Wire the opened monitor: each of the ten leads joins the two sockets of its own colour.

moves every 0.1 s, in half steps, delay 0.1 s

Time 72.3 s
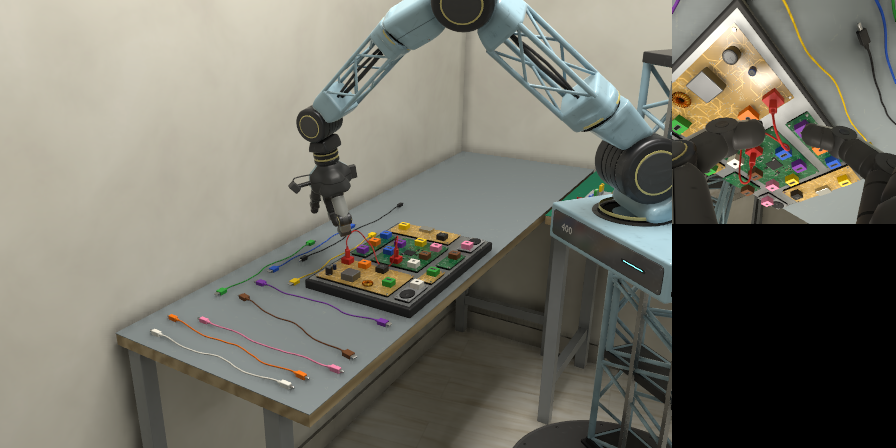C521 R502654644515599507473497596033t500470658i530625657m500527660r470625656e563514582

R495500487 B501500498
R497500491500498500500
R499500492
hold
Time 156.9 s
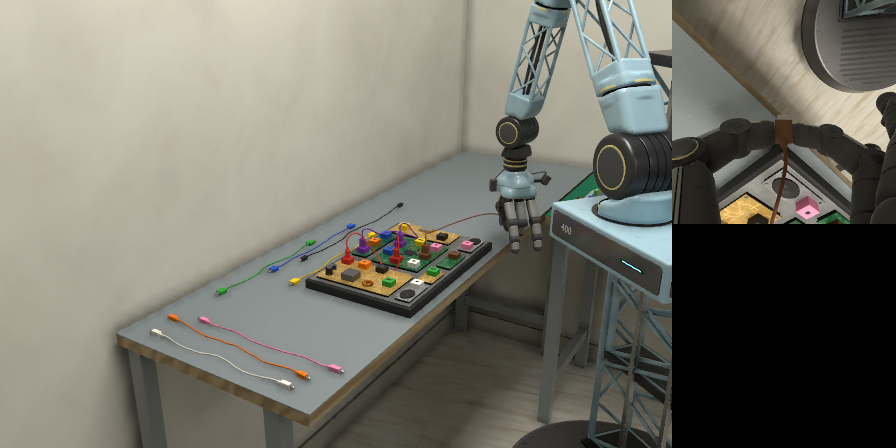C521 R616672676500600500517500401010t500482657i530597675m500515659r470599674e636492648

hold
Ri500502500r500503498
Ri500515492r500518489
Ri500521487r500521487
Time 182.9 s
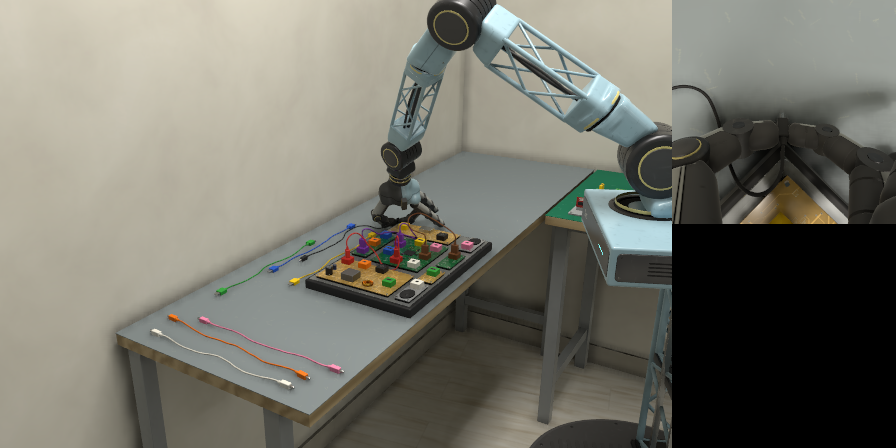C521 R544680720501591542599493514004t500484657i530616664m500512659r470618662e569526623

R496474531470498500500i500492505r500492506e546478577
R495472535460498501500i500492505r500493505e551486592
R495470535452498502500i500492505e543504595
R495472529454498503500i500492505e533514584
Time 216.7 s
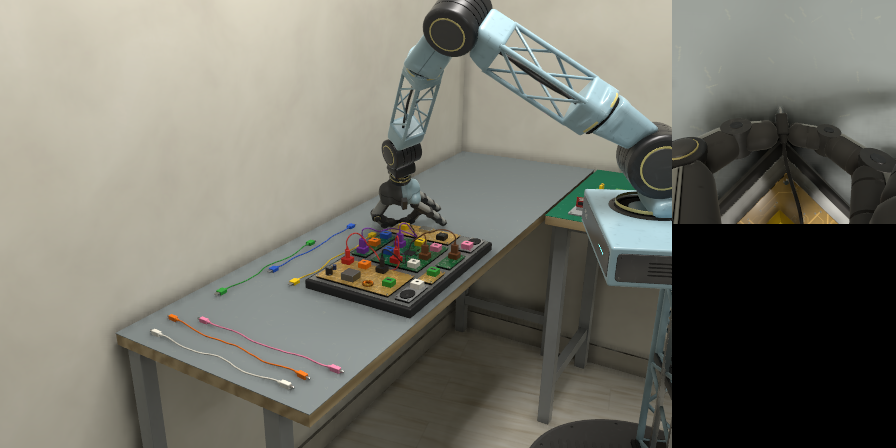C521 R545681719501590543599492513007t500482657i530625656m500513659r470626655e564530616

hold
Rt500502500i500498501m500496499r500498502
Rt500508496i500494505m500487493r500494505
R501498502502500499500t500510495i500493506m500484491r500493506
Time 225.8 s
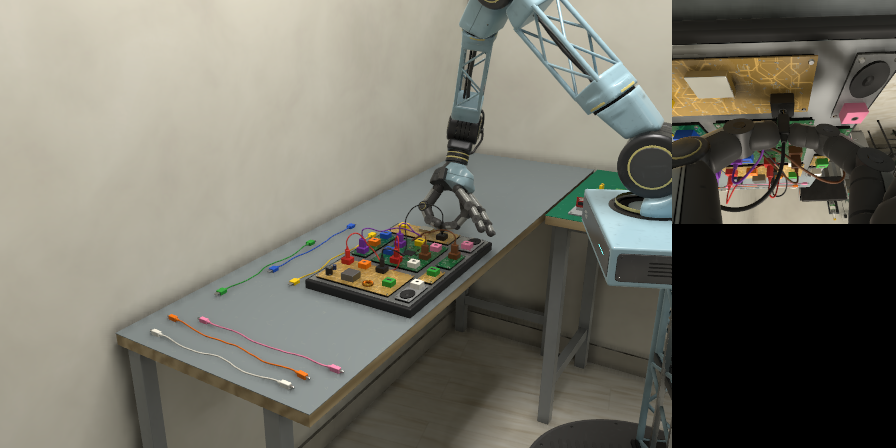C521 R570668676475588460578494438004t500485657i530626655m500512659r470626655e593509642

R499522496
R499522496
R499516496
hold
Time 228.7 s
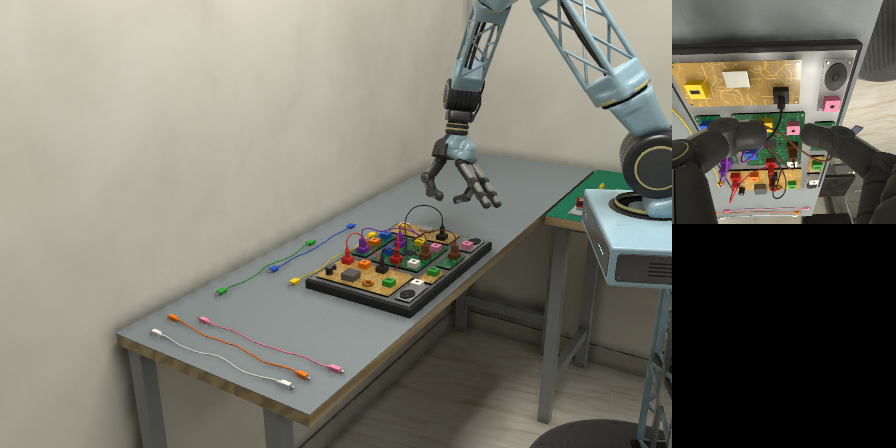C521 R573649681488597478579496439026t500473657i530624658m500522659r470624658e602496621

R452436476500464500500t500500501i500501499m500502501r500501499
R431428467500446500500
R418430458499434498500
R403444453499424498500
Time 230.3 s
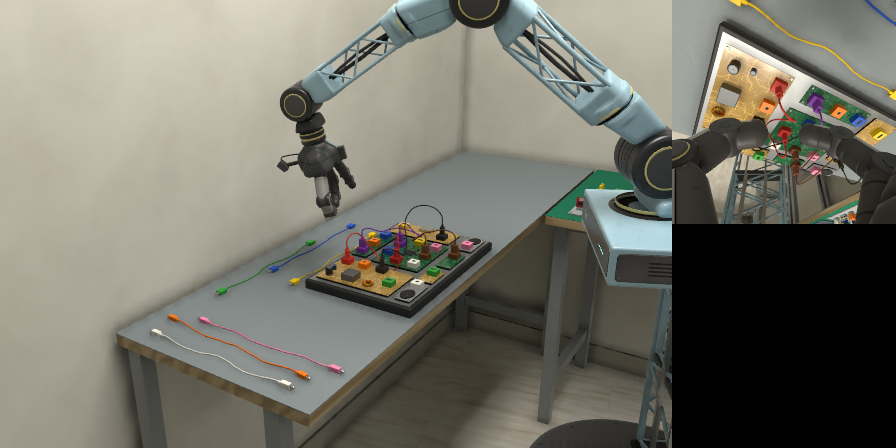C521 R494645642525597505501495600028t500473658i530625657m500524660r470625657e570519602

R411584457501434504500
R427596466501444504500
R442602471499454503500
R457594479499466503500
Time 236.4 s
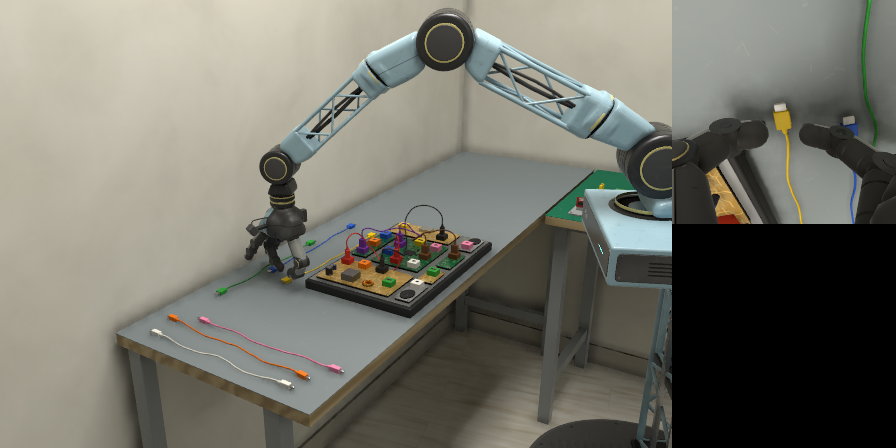C521 R468679634500600500439500579028t500473658i530624657m500525660r470623659e558539614

R500524500
R500518500
R500510500
hold
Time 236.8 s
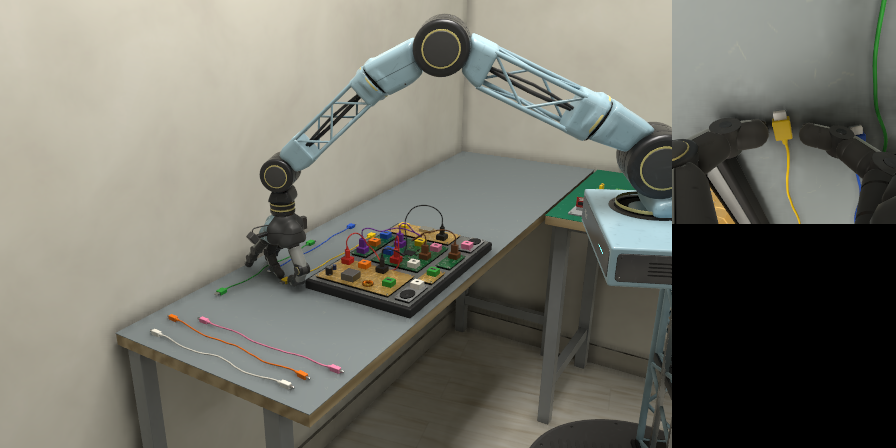C521 R468683634500600500438500579028t500473658i530624657m500525660r470623659e557542614

hold
hold
R500502500
R500504500
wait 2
Rt500505500m500497500r500502498
Rt500506500m500495500
R500502500
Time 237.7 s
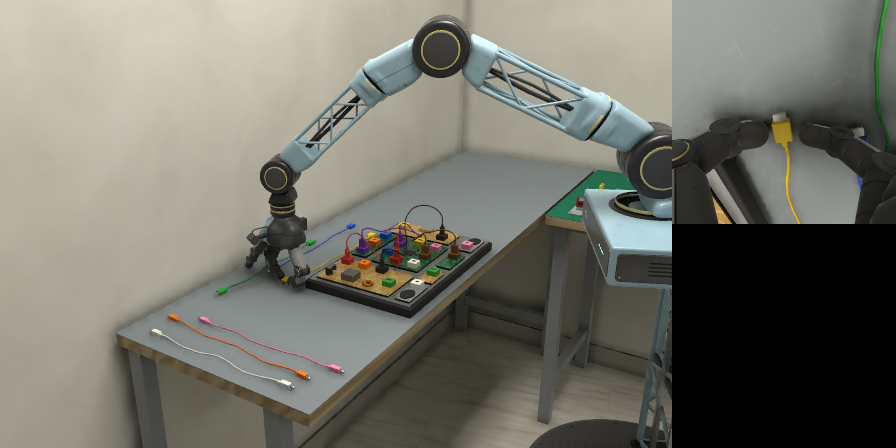C521 R468684634500600500438500579025t500475657i530624657m500524660r470623659e556542614

Rm500495500
Rt500503500m500496500
Rm500496500
Rt500503500m500496500
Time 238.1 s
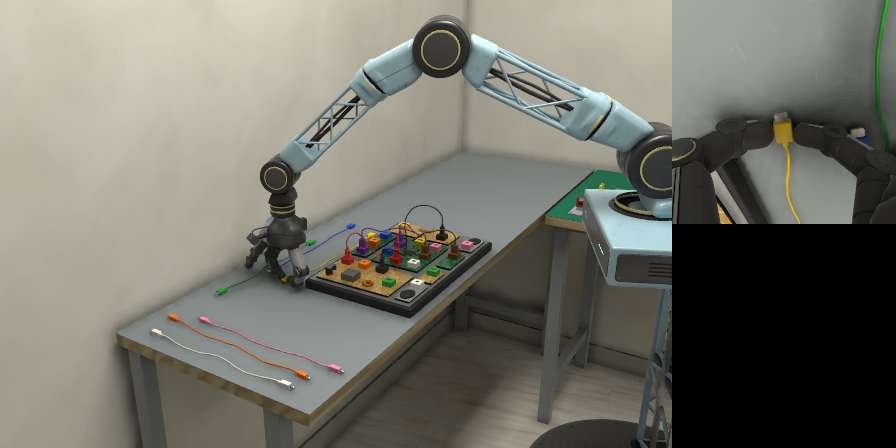C521 R468684634500600500438500579016t500479658i530624657m500518660r470622659e556542614

Rt500499500m500499500
Rt500500499i500498502m500497498r500501499
Rt500502498i500494505m500495497r500496503
Rt500502499i500493506r500492506
Rt500503499i500492506m500495498r500491507
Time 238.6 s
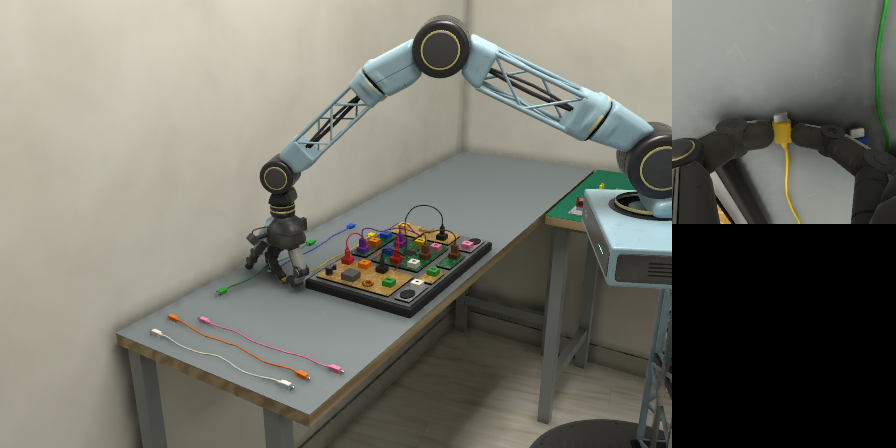C521 R468684634500600500438500579013t500479657i530620661m500516659r470619662e556542614

R502500499i500492506r500491507
Ri500492506r500492506
Rt500503499i500492505
Ri500504497r500504497
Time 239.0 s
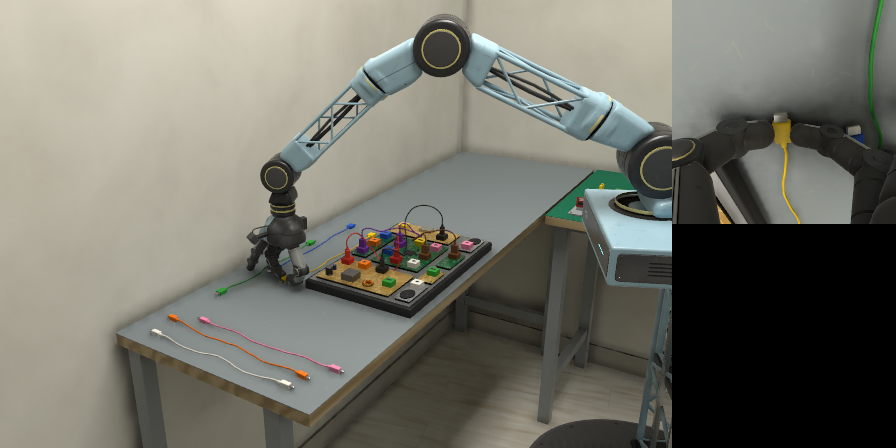C521 R468683634499600501438498578013t500479657i530614665m500516659r470614666e557541613

Ri500504497r500504497
hold
Ri500504497r500504497
R500502500i500504497r500504497
Ri500504497
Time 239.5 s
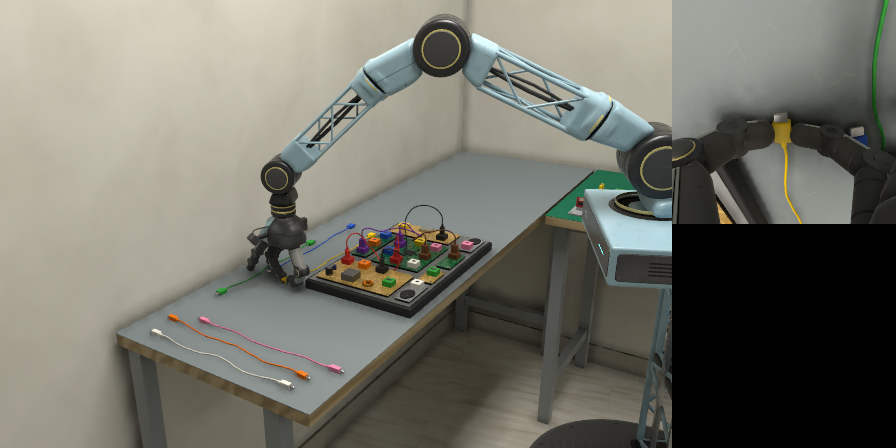C521 R468684634499600501438499579013t500479657i530617663m500516659r470618663e557541613

Rt500503499i500504497r500503497
hold
hold
hold
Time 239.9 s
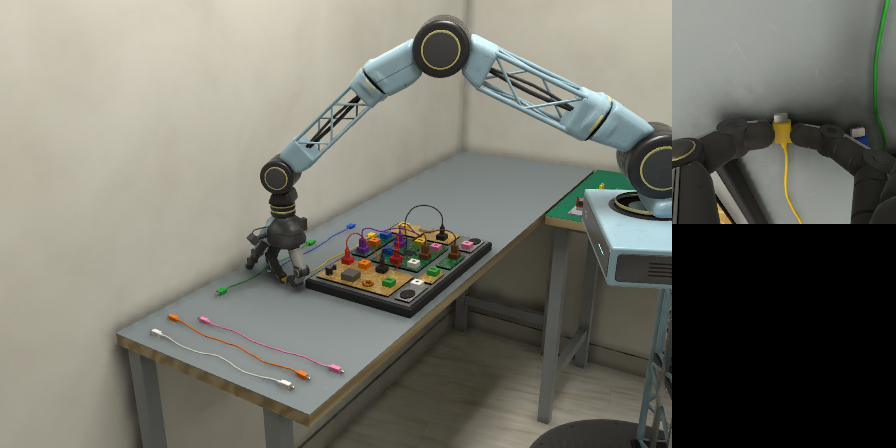C521 R468684634500600500438500579013t500479657i530623658m500516659r470622659e557542614

R500494500i500503497r500497503
R502484499500502500500
R506466494500512500500r500498502
R513450483500524500500r500501499
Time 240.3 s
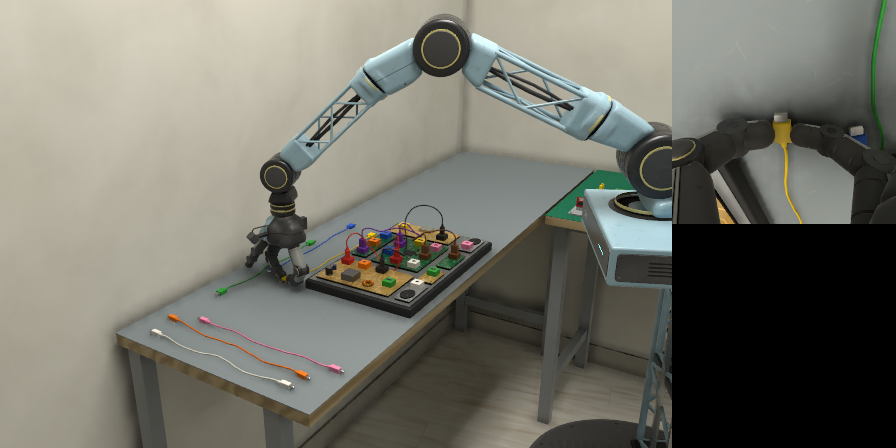C521 R469682634500600500439500580013t500479657i530625656m500516659r470620661e558539613

R522446471500540500500
R529452460500550500500r500502498
R532474464499550498500
R528496469499542498500
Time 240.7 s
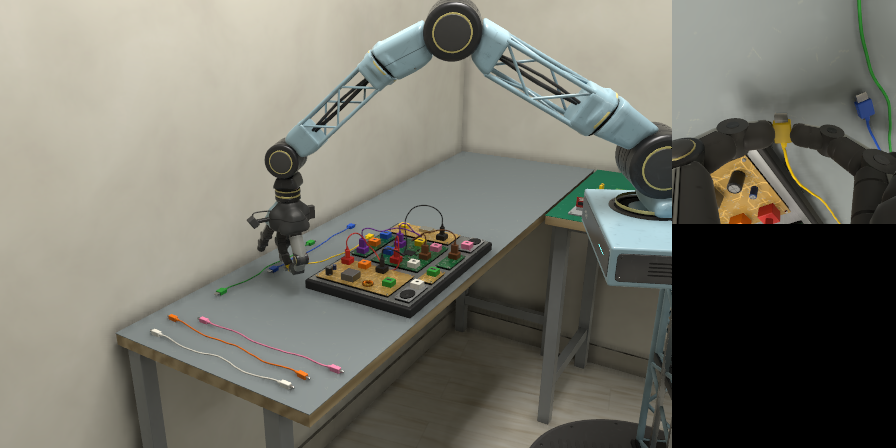C521 R474672627499600500466500594013t500479657i530626655m500516659r470619662e563529604

R517512481499526498500
R510512492500512500500
R506508498
hold
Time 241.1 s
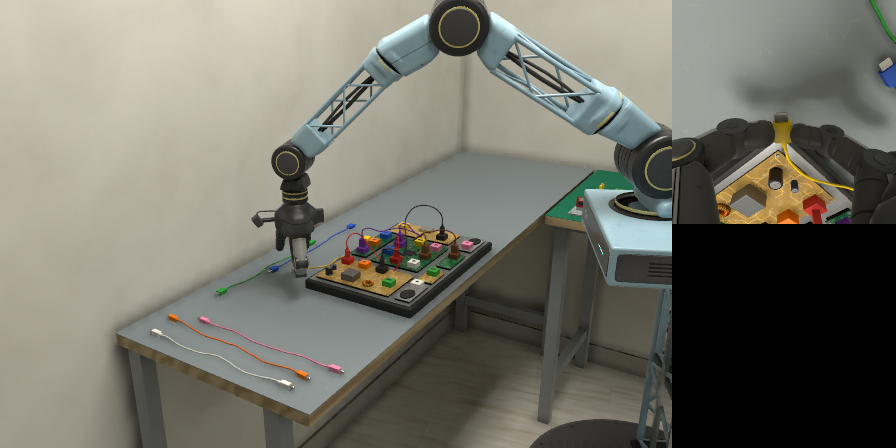C521 R477673624500600500483500598013t500479657i530626655m500516659r470619662e563529601

hold
R500504500
R503508501
R503512501501500502500
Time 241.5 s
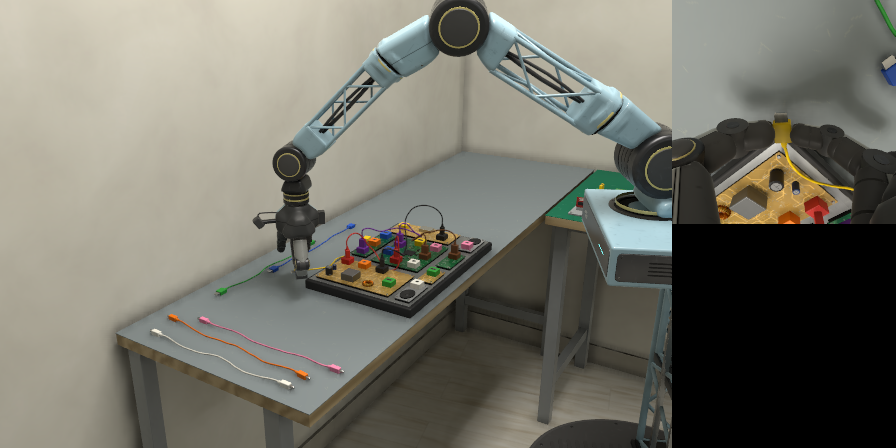C521 R477674624500600500483500598013t500479657i530626655m500516659r470619662e562529601

R503516501499500504500
R504520501500500513500
R504520501501500521500
R502516499500500530500
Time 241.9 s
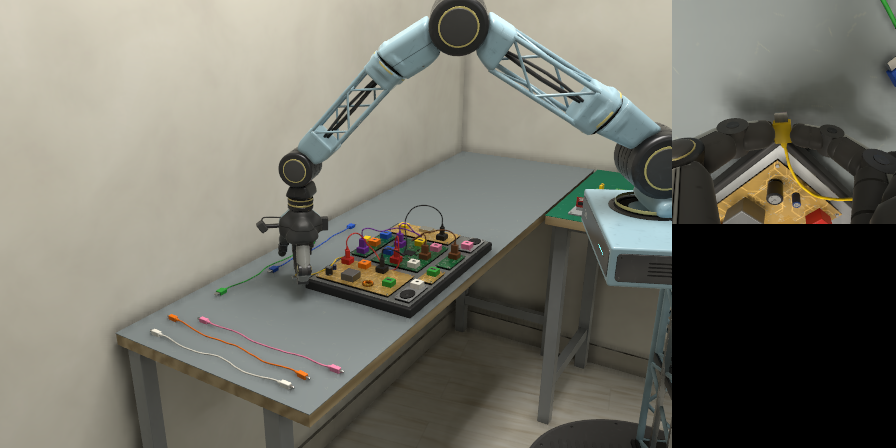C521 R478678624492600500483498598013t500480657i530626655m500516659r470619662e564528603

R500514500500502536500
R503514503502502535500
R505512502502502531500
R505510502499502522500
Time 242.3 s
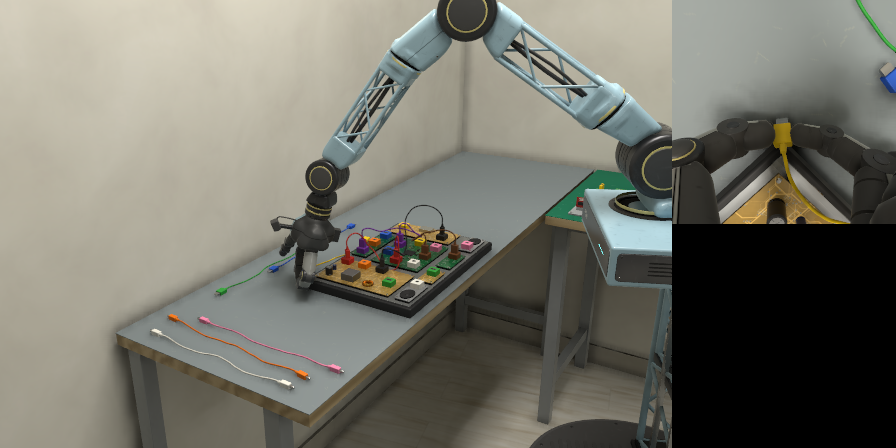C521 R477680624471596501484494599012t500480657i530626655m500516659r470619662e567523608

R503508503499502515500
hold
hold
hold
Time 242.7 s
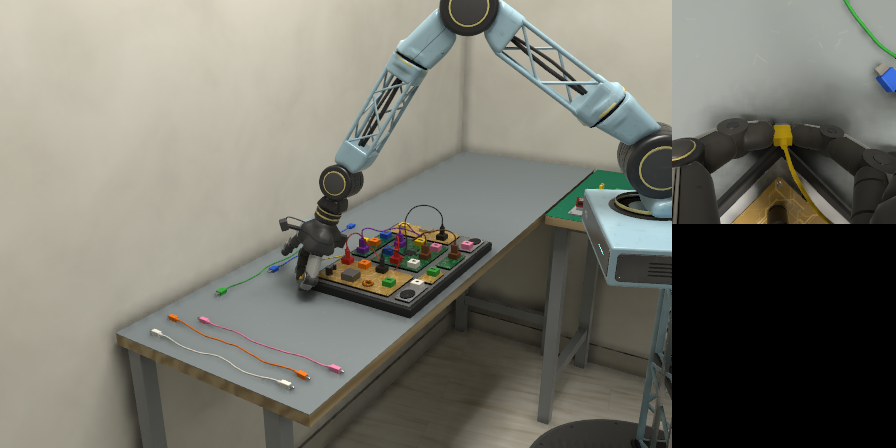C521 R477681624462593501486493599013t500480657i530626655m500516659r470619662e569522613

hold
R498500501t500503499i500498502r500505495
R494496500499498498500t500512494i500494505m500482490r500503498
R484486497500498487500t500520489i500493506m500471481r500499501
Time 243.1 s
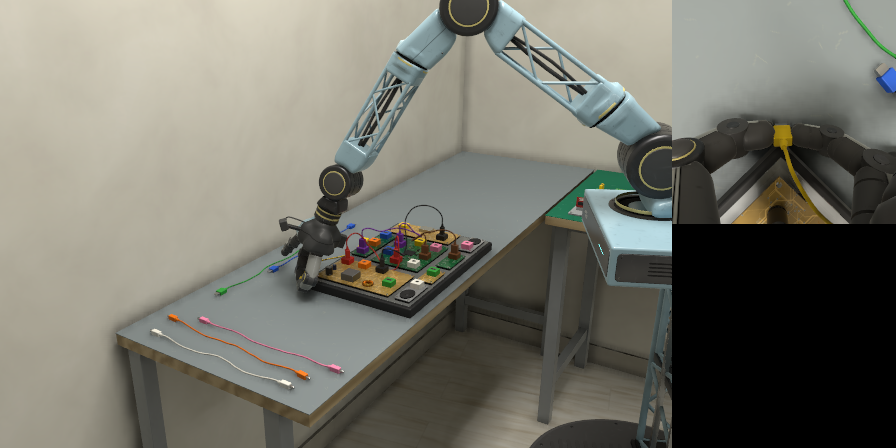C521 R477681624462593501486493599012t500480657i530625656m500516659r470619662e569522614

R473476495499498477500t500522486i500493506m500468476r500495504
R465470491500498468500t500522487i500492506m500467477r500492506
R466470493500498462500t500522486i500492506r500492506
R470474493500498462500i500492506r500494504
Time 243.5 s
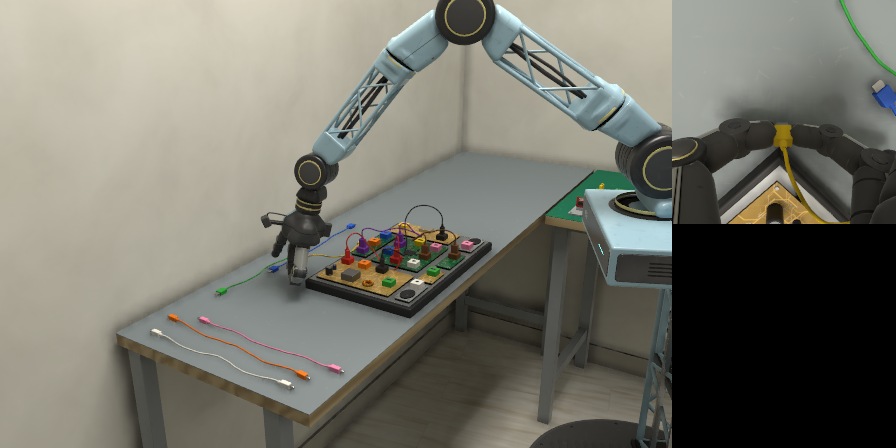C521 R472676624479598500483497599010t500481657i530616664m500515659r470614666e566525606

R475478494501500466500i500492505m500467476r500494504
R484486497500500477500i500492505r500494504
Ri500492505r500494503
R500498500i500492505
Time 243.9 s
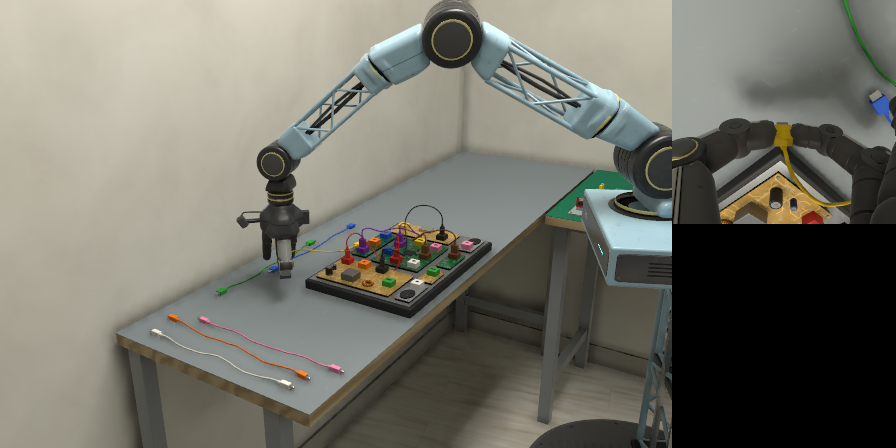C521 R468673622500600500483500598010t500481657i530607670m500515659r470607671e559534600

Ri500492504r500497502
Ri500494503r500495503
Ri500495502
Ri500496502r500498501
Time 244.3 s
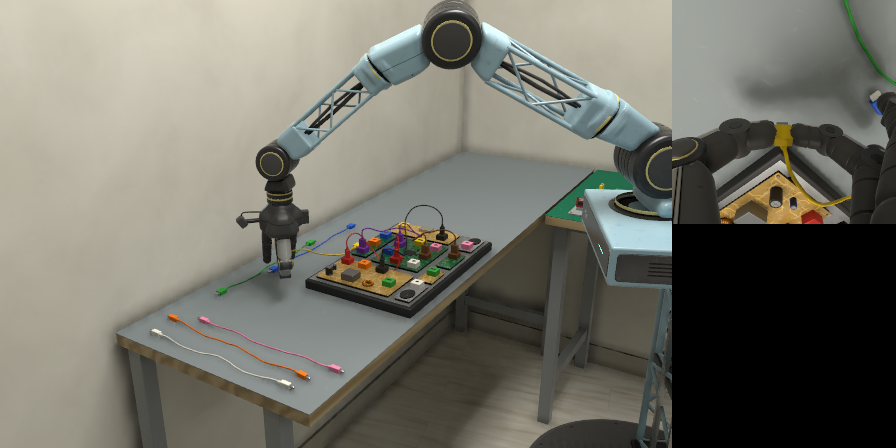C521 R468672622500600500482500598010t500481657i530598675m500515659r470601674e559535600

Ri500513493r500515490
Ri500521487r500520487
Ri500521487r500519486
Ri500519485r500515488
hold
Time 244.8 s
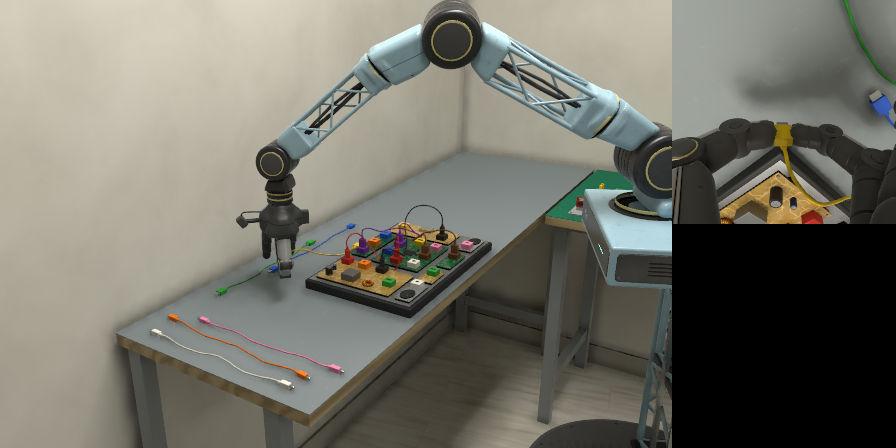C521 R468672622500600500482500598010t500481657i530617664m500515659r470619662e559534600

hold
hold
hold
hold
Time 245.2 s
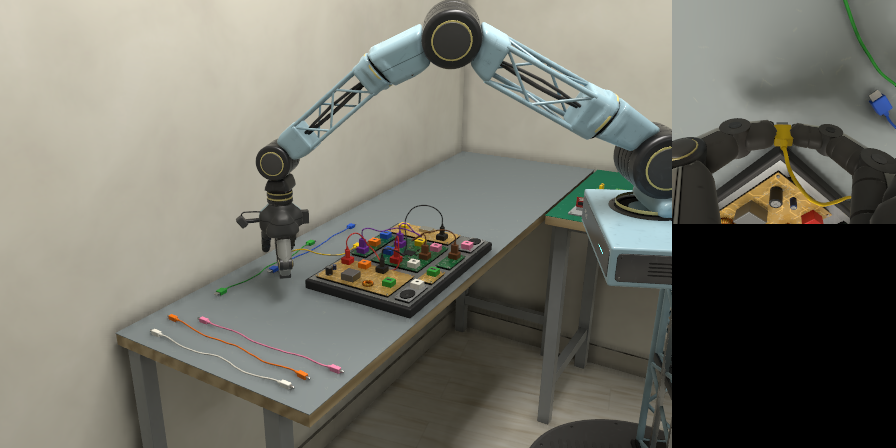C521 R468672622500600500482500598010t500481657i530626655m500515659r470626656e559534600

hold
R506488506
R512472515500502500500
R521444531500506500500
R531424542499508498500
R540404554499510498500
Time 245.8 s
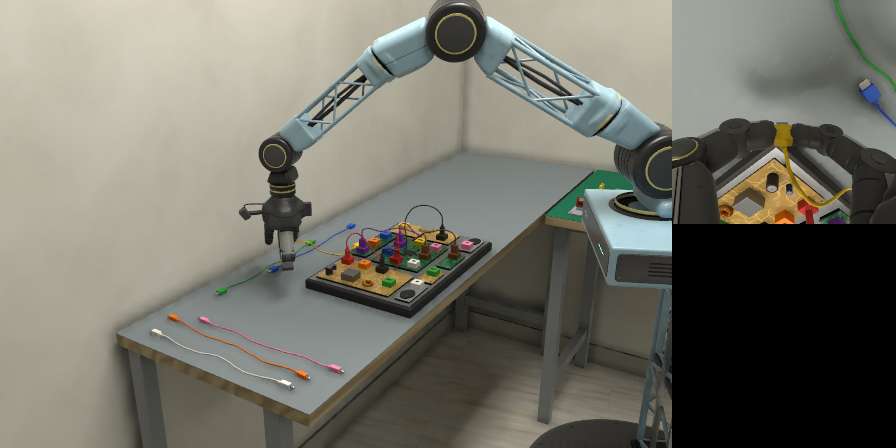C521 R470667626499600500484500599010t500481657i530626655m500515659r470626656e562530601

R547396562499512498500
R554398572501512497500
R559408579501510497500
R564420588499510498500
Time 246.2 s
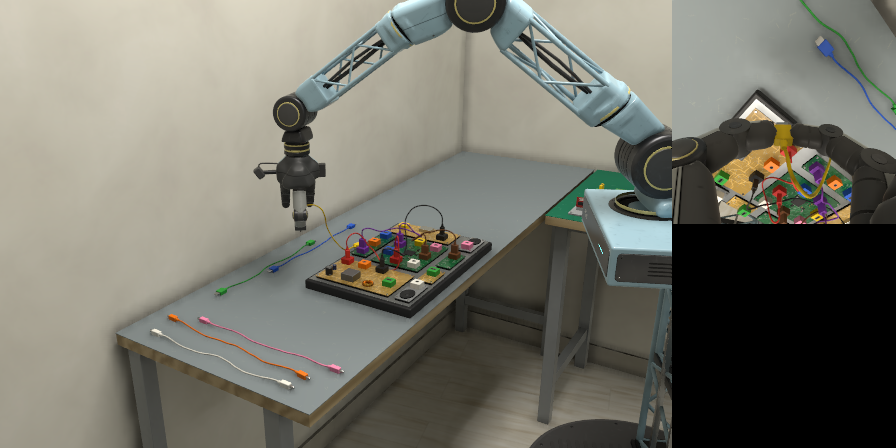C521 R480646638500600500492500600010t500481657i530626655m500515659r470626656e573516605

R569428595499510498500
R572432598500508500500
R574436597500508500500
R574438599499510498500
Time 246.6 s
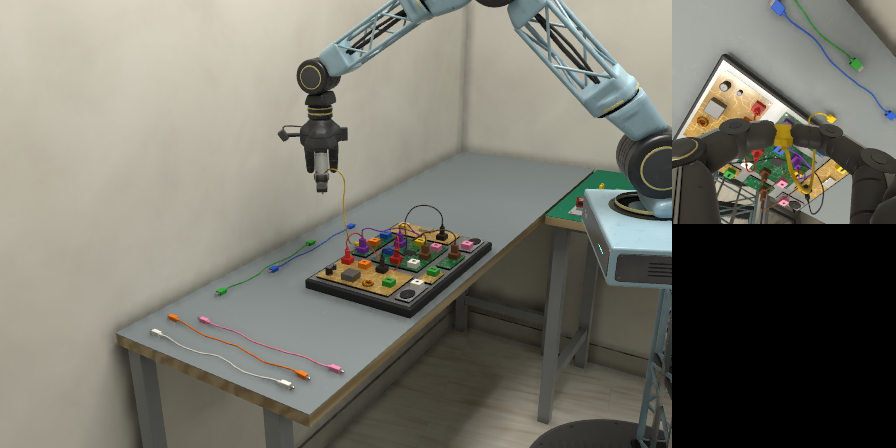C521 R495628660499600500500500600010t500481657i530626655m500515659r470626656e588504613

R572442600501510497500
R565446590501510497500
R556448576499508498500
R537450553500506500500
